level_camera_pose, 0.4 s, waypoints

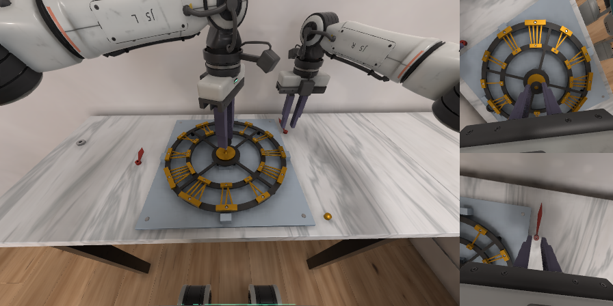R 205 314 449, 0 100 0, 100 0 2, 23. L -12 266 311, 0 100 0, -36 0 -93, 28. Base. Head 0 46. Camera 354, 0 72 70, 100 0 0
R551579362500600500600500502023 L497566328500600500464500407028 B500500500 E500500

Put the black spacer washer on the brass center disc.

L497572328500600500464500407016
